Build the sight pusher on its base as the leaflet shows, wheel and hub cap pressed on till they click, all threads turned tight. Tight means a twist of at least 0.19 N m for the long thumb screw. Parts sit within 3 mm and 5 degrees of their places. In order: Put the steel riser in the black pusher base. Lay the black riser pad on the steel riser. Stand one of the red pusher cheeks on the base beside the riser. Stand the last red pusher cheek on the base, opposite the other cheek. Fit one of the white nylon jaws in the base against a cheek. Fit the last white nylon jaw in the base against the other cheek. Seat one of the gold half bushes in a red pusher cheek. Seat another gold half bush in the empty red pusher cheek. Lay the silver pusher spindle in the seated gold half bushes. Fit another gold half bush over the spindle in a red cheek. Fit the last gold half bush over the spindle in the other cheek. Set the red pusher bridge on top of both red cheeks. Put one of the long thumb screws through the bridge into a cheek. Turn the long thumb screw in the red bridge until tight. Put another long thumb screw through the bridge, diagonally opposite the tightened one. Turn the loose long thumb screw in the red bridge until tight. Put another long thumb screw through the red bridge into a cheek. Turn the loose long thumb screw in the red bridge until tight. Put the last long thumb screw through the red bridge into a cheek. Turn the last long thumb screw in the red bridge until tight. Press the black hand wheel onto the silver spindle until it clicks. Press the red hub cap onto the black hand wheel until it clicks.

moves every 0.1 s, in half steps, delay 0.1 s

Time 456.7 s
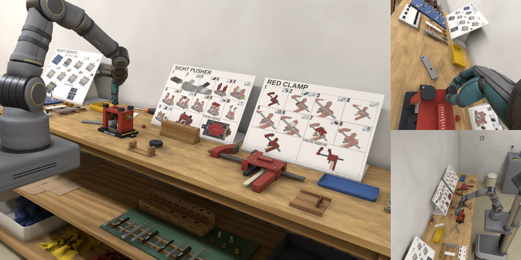C516 R421574590500600499484501599017t513524604i520553605m506554605e388488510

R503502497500590500500
R502502499500588500500e430504511
R502504499500586500500
R502502499499588498500
R504500499499600498500e347572567
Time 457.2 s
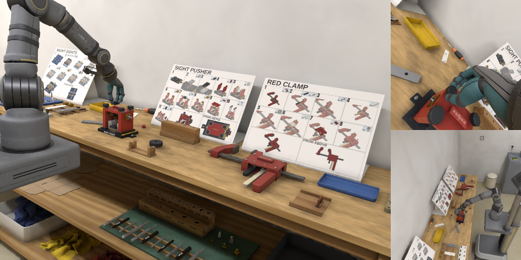C516 R421574590498600500554501584017t514525604i520554605m506554605e375487508

R504500499497614497500
R502498499499624498500
R502498499499628498500
R502500499499630498500
R502500499498628499500
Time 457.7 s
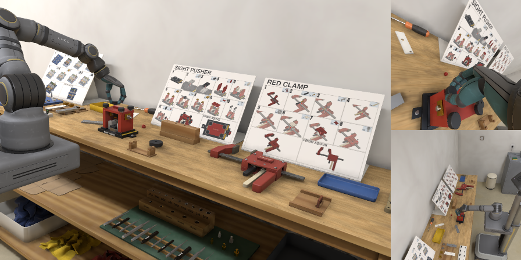C516 R421574590499600501599501514017t514524604i520553605m506553604e347508524

R502500499498628499500
R502500499498628499500
R502500499498628499500
R502500499499618502500
R502500499499580502500
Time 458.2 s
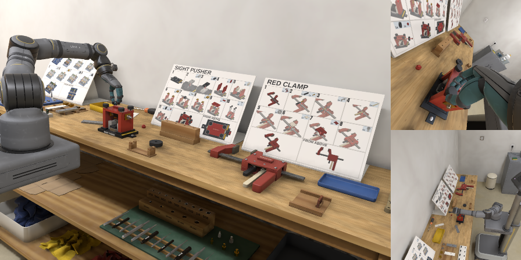C516 R421574590501600501566500425017t513524604i519553605m506553604e357526542

hold
hold
hold
R501498498i499492497m499492497
R501494498499498502500t501509498i500496499m500496499
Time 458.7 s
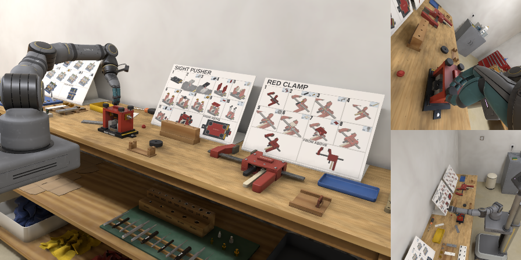C516 R421574590501600501536500407017t512524604i519553605m506553605e367529546

R501490498500490500500t500499500i500501500m501500500
R502490499500452500500m500501500
R502492499500412500500t500499500i499502500m500501500e414472460
R501496498500382500500t500499500i500502500m500502500e394460442
R501498498500374500500t500497500i500503500m500503500
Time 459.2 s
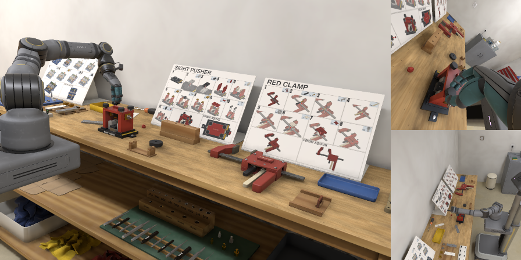C516 R421573590500600501565501424021t513521605i519555605m506555605e360526544

R501498498500372500500t500496499i500503500m500504499
R502498499501370498500t500497500i500503500
R501498498501370498500t500499500i500503500m500502500
R501500498501370498500
R501502498500372500500
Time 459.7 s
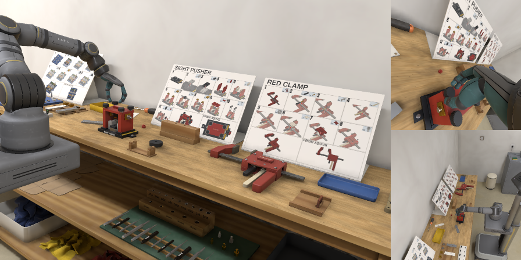C516 R421572590499600501599501512029t513518604i520559605m506559605e346510527

R502504499500374500500
R502502499500388500500
R502498501502402501500
R502494501502412501500
R504492501502414501500
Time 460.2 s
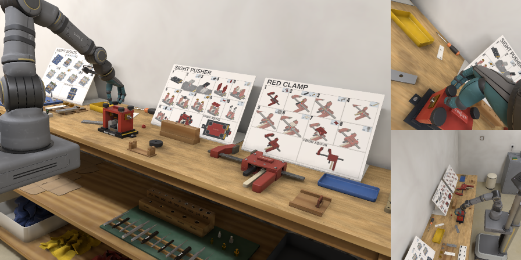C516 R421574589499600499555502584029t513518604i520560605m506560605e371488510

R504492501502412501500
R501494502504406501500e544506515
R501496502503394503500
R501496502501382502500
R501498502501374502500
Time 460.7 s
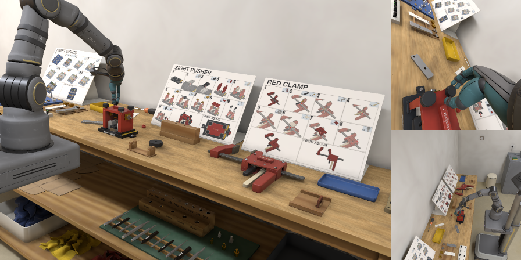C516 R421573590501600499476501597029t513518604i520560605m506560605e388488511

R502498501501372502500
R502500501499372504500
R502500499499372502500
R502502499498372501500
R502500499499372502500e535584571
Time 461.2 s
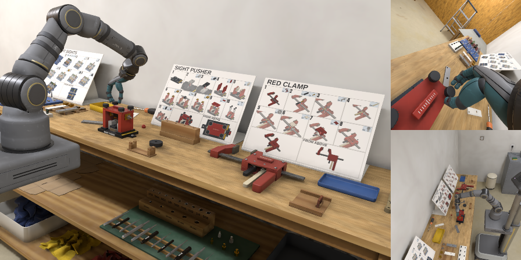C516 R421572590501600500409501542029t513518604i520560605m506560605e398498523

R502500499498372501500
R501502498499380502500
R498504499498404501500
R498506499500436500500
R500506500500466500500
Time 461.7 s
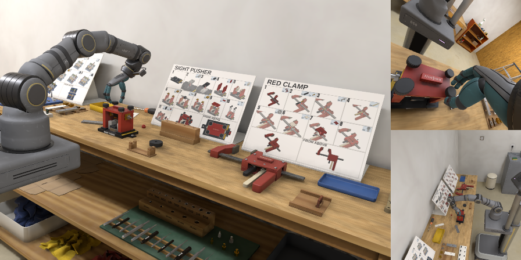C516 R421573590500600500410500456029t513518604i520560605m506560605e404515537

hold
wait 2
Rt500501500
Rt500506500i500496500m499496500
hold
R500498500500502500500t500505500i500496500m500496500
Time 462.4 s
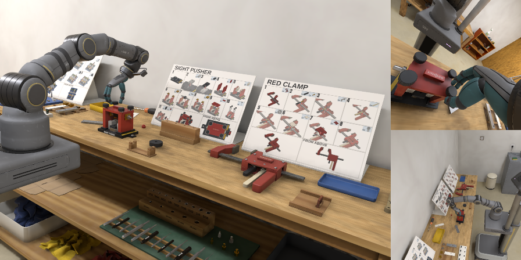C516 R421574590500600500415500448027t513519604i520559605m506559605e403518539

Rt500504500i500496500m500496500
R501498498500506500500t500499500i500496500m500496500
R501500498500514500500t500503499i500499499m500499499
R502500499500552500500t501511497i500496499m500497498
R502500501500592500500t502518494i499494498m500494497
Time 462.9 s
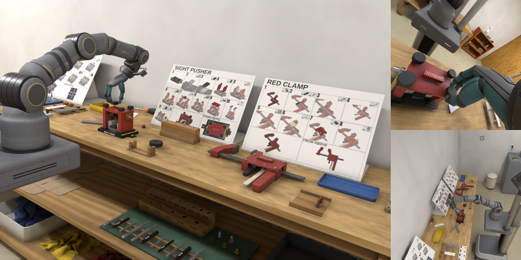C516 R421574590500600500413500451020t513522605i520555605m505555605e403518538

R502498499500622500500t502519494i499492498m500492497e484420447
R501498498500632500500i498491497
R501496498500634500500
R500496500500634500500t503518494
R500498500500632500500
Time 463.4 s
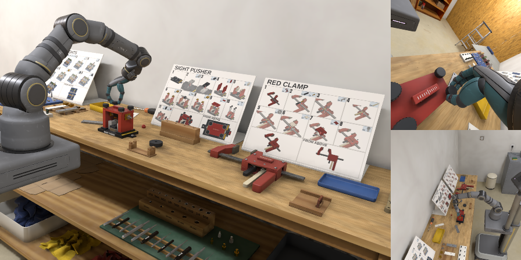C516 R421574590500600499406501533017t512525604i520554605m506554604e400502527

R500498500502632501500
R500498500500632500500
R501498498500630500500
R501498498500616500500
R501498498501602498500
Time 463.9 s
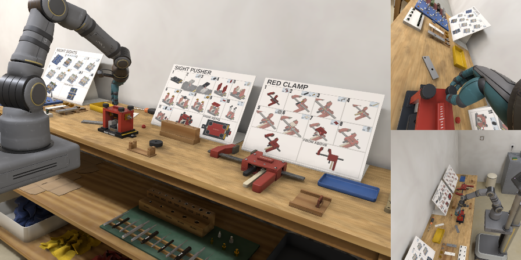C516 R421574590499600499480501598017t512525604i520554605m506554604e389489511

R502498501499592498500e450492485
R502500501499588498500
R501500502501586498500
R502500501501586498500e383532545
R504498501499600498500
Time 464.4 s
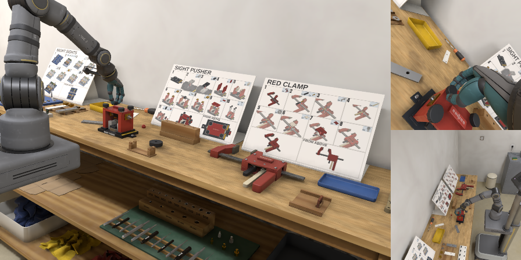C516 R421574589498600500551501586017t513526604i520555605m506555605e377487508

R503496503497616497500
R503496503497628495500
R501496502499632496500
R503496503499632498500
R504496501499632498500
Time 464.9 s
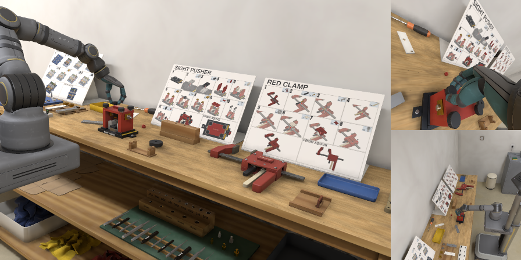C516 R421574590498600501599501515017t513525604i520555605m506554604e347507524

R504498501496634499500
R502498501496634499500
R504498499496634501500
R502498499496628501500
R503496497496592501500
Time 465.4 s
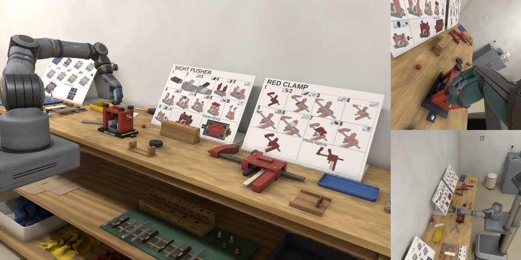C516 R421574590500600502564502423017t511525604i520554605m506555605e358525542

Rt505518494m499492497
hold
hold
hold
R502492499t502510498i500495499m500496499
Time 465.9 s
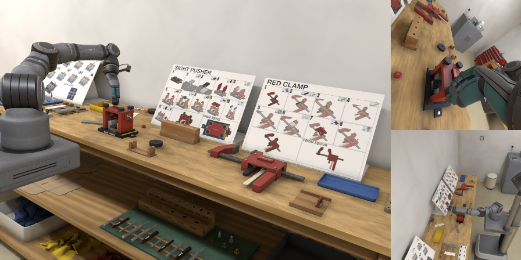C516 R421574590501600501529501404017t512525604i519554605m505554605e369529547

R502488499500490500500t500501500i500499500m500499500
R502488499500452500500t500499500i500501500m500501500e452488486
R502492499500408500500t500499500i500502500m500501500e408474465
R499496498500378500500t500499500i500503500m500502500e385460443
R499498498498368499500t500498500i500503500m500503500
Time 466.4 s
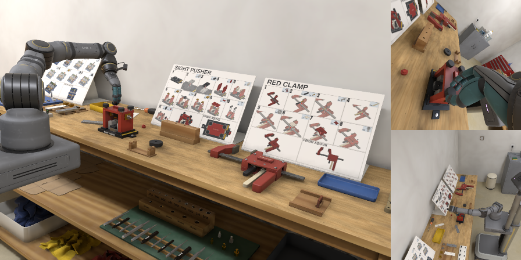C516 R421572590500600501551501414020t512523605i520556605m505556605e363527545

R501498498499368498500t500496500m500503500
R502500499499368498500i500502500
R501500498501368498500
R501500498501366498500m501501500
R501500498501366498500i500501500
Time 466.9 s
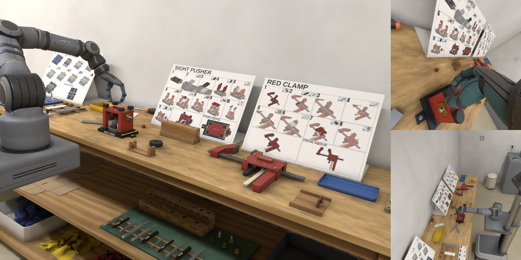C516 R421572590499600501600501497027t512519605i520559605m505559605e347511528

R502504499500370500500
R501504498500384500500
R500500500500398500500e640436437
R500494500502408499500
R502494501502410501500
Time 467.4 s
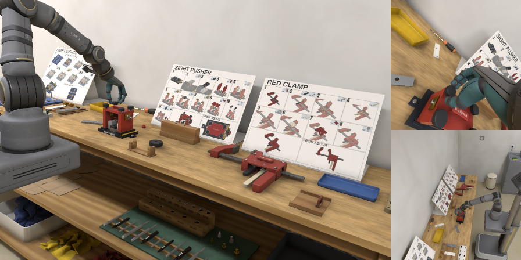C516 R421573589499600499562502579028t512519605i520560605m506560605e370488510

R504492501502410501500
R501492502502404501500
R501494504501390502500
R501496504501378502500
R501500502501370502500
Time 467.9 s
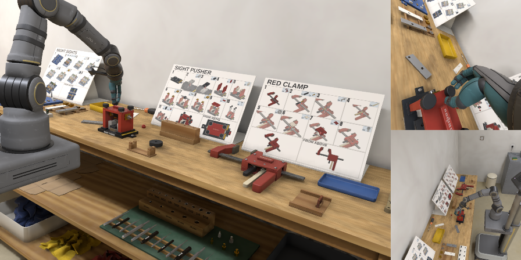C516 R421572589501600498495502600028t512519605i520560605m506560605e386487508

R501500502501366502500e552554580
R500500500501366504500
R500500500499366504500
R501500498499368502500
R502500499499368502500
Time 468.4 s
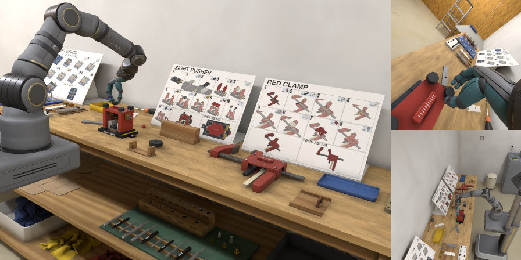C516 R421572590501600500413501548028t512519605i520560605m506560605e398498524

R502500499499368502500
R502502499498376501500
R501508498498402499500
R500512500498434499500
R500508500500466500500
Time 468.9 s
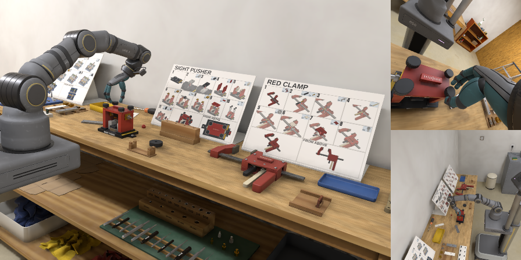C516 R421572590500600500410500456028t512519605i520560605m506560605e404517537

hold
R501500498
hold
hold
Rt500504500i500497500m500496500
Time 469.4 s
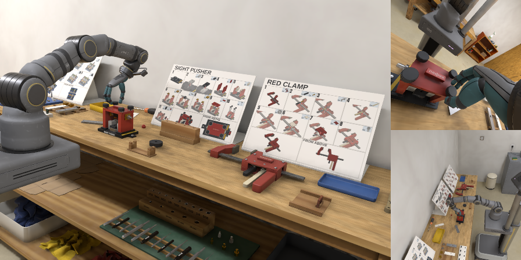C516 R421574590501600500418500443028t512519605i520560605m506560605e404520539

Rt500506500i500496500m500495500
R502500499500502500500i500496500m500495500
Rt500505500i500496500m500495500
R502498499500506500500t500499500i500496500m500499500
R501498498500514500500t501502499i500499500m500498499
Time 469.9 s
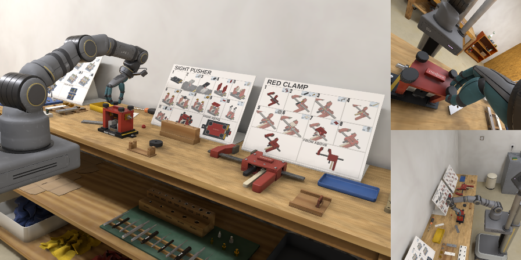C516 R421574590501600500417500444020t512523605i520556605m506555606e404519539

R502500499500548500500t501510497i500497499m500495498e496470484
R502500501500586500500t502517495i499495498m499492497
R502498501500614500500t502515496
R501498498500624500500t502515496i499494498m499492497
R501498498500624500500t502513496
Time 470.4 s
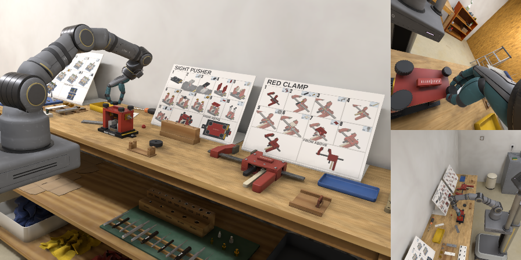C516 R421574590501600499400501503017t513525604i520555605m505555605e403508532

R500498500502624501500t502515495i499493498e459422434
R500498500502624501500t502517494i499492498m500491496
R500498500500624500500t502518494m500491496
R500498500500624500500
R502498501500624500500
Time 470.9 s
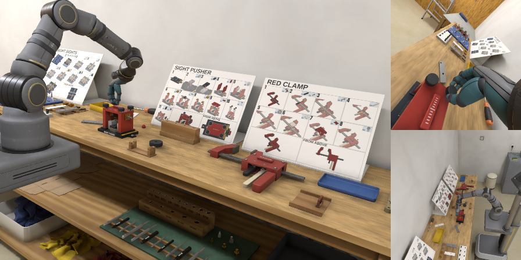C516 R421574590500600499438500578017t513525604i521554605m505554605e395495520

R502498501500622500500
R502498501498618499500
R502498501501608498500
R502498501501596498500
R502500501501590498500e426504510
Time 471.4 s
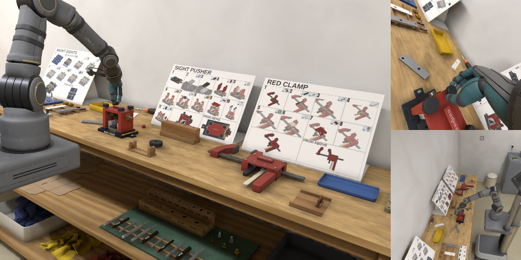C516 R421574589499600499523501597016t513525604i521555605m505554605e385487507

R502502501500590500500t501515495i498493498m500493497
R502500501501594498500t501513496i498494498m500494498
R504498501501600498500t501516495i498493498m500492498
R504496501499610498500t501518494i498492498m499491497
R504496501499620498500e373622584
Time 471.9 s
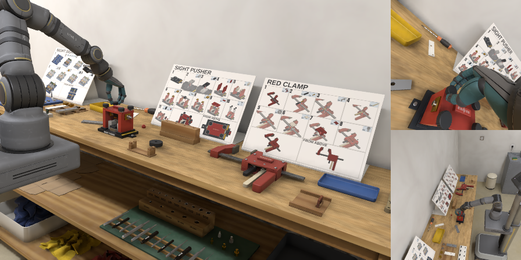C516 R421574590498600500581501558017t513525604i520555605m506554605e363492513

R504498501499624498500
R504498501501626498500
R504498499500626500500
R504498499500626500500
R504500499498626501500
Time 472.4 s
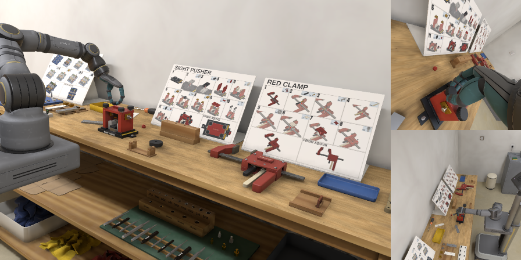C516 R421574590500600502595501468017t511525604i519554605m505554605e346516531

R502500499498626501500
R502500499499626504500
R503498497499606504500
R503498497499566504500
hold
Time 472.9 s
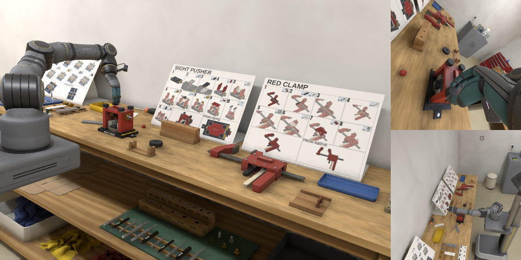C516 R421574590502600501534501406017t510525604i519554605m505554606e366528546

R501498496499508504500
Rt504516495i500493498m501492497
Rt504513496i500495498m501494497
hold
R503496497500498500500t501507498i499497499m500496498
R502492499t499501500i499500500m499500500
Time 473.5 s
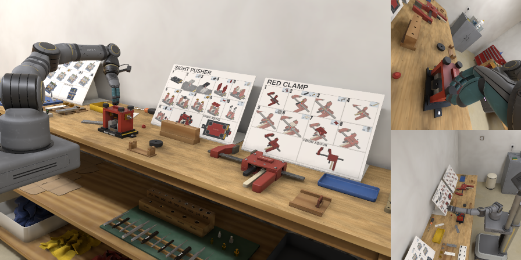C516 R421574590501600500528500404017t512525604i520554605m506554605e370529547

R502488499500476500500t499500500i500501500m499501500e474496495
R502490499500434500500t500499500i500502500m499502500e432484478
R501494498500394500500t500499499i500502500m500502500e395470459
R501498498500374500500t500498499i500503500m500503500
R501498498500368500500t501495500i500504500m500504500
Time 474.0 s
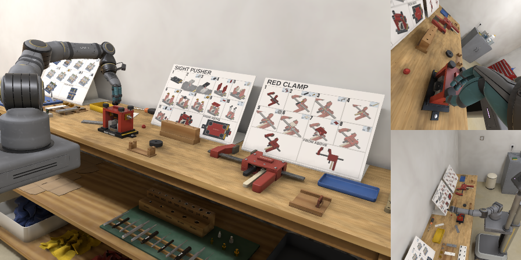C516 R421573590500600501565501424022t511522604i520557605m505557606e356525541

R501500498500368500500t501496500
R501500498501366498500
R501500498501368498500
R501500498501368498500t501500500
R501502498500368500500
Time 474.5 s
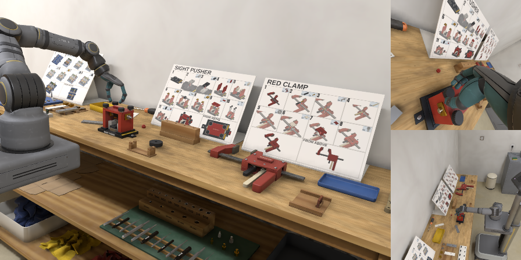C516 R421572590499600501599501514030t512518604i520560605m505560606e349504522

R500504500500374500500
R500502500500390500500
R499498502502406501500
R502494501502414501500
R502494501502414501500
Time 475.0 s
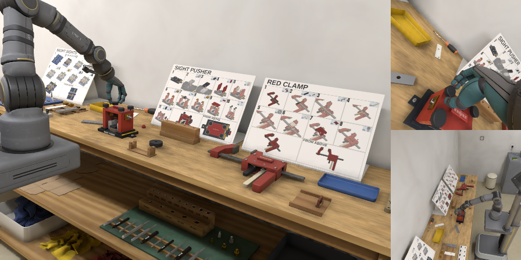C516 R421574590499600499553502585030t513518604i520560605m505560606e377487507

R502492501502412501500e557498496
R499494502503404503500
R499496504503390503500
R501496504503376503500
R501498502501370502500
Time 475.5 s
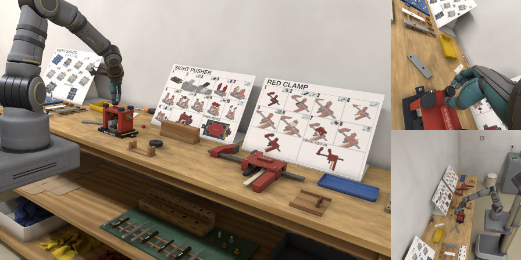C516 R421573589500600498492502600030t513518604i520560605m505560606e386487509

R501498502501368502500
R500500500499368504500
R502500501499366504500
R501500498499368502500e544582578
R502500499499368502500
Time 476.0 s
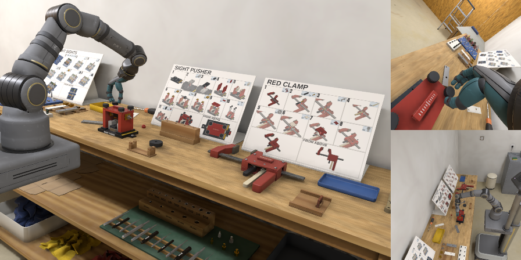C516 R421572590501600499407501536030t513518604i520560605m505560606e401503528

R501500498499370502500
R500502500498380501500
R501506498498408499500
R499508498498440499500
R501506498500472500500
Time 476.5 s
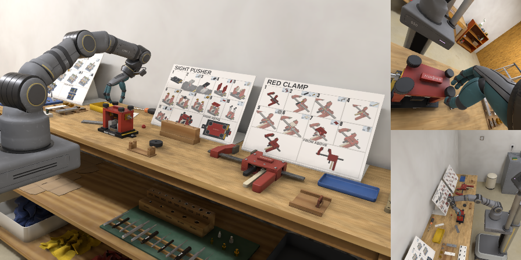C516 R421573590501600500411500455030t513518604i520560605m505560606e404517538

R500504500
R500500500500498500500
hold
hold
Rt500504500i500497500m501495499
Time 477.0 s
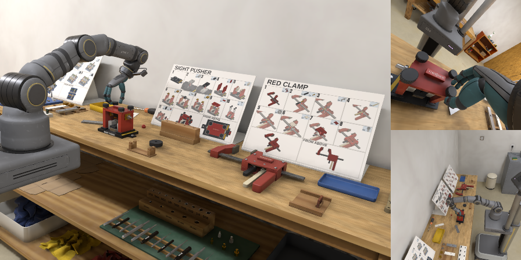C516 R421574590501600499417500444030t513518604i520560605m505560606e403519539

R502500499500502500500i500496500
Rt500504500m500495500
R502500499500504500500t500504500i500496500m500496500
R501498498500504500500i500496500m500501500
R500498500500514500500t500499500i500496500m500501500
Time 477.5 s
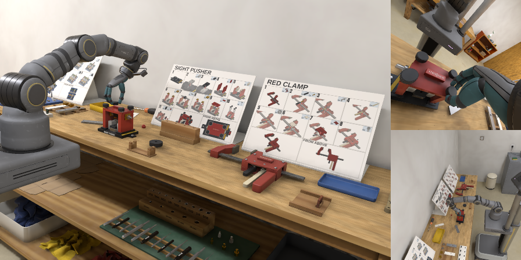C516 R421574590501600499417500445020t513523604i520555605m505555605e403519539

R502498501500548500500t500502500i500499500m500498500
R502500501502586501500t501510498i500497499m500494499e496444465
R502498499502614501500t501512497m500494498
R502498499500624500500t501508498i499496499
R501498498500626500500t501510497i499495498m499495498
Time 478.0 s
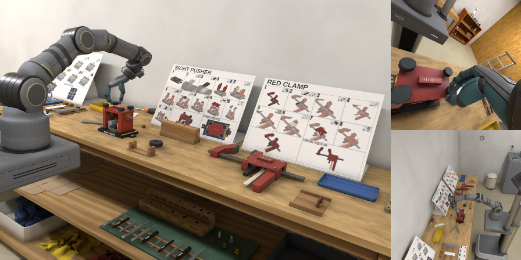C516 R421574590501600499401501485018t512524604i520555605m506555605e403511534

R501498498500624500500t502511497i499494498m499494498
R501498498502624501500t502513496i499493498m499493497
R502498501500624500500t502515495m500493497
R502498501500624500500t502517494i498492498m500492497
R502498501500622500500
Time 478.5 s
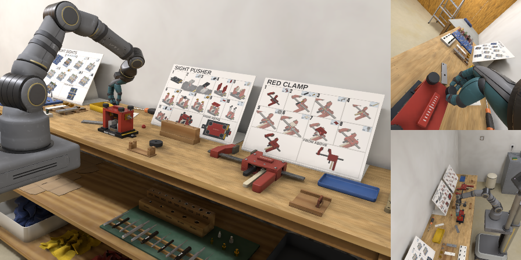C516 R421574590500600499439501579017t513525604i520554605m505554605e393492516

R502498499501620498500
R502498499501616498500
R502498499501606498500e449484468
R502498501500596500500
R502500501500588500500
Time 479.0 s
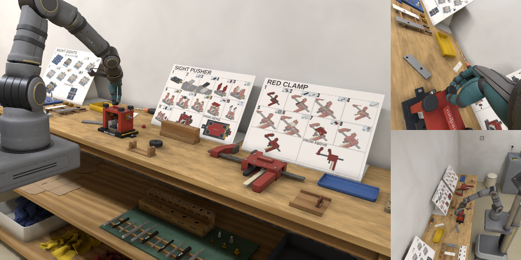C516 R421574589499600499516501599017t513525604i520555605m505554605e385487507

R502502501498590499500
R502500501499594498500
R504498501499602498500
R504496501499612496500
R504496501499620498500
